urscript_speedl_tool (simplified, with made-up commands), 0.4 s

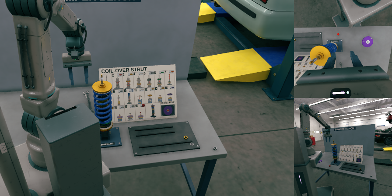R -243 678 959, 5 98 -18, -96 0 -27, 47. Base. Camera 1053, 4 62 79, 100 -6 0

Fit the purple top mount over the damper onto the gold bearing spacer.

speedl(in_tool([-0.031, 0.148, 0.166, 0.03, 0.15, -0.07]), a=5)
rq_move(145)
set_base([0.000, 0.000, 0.000])
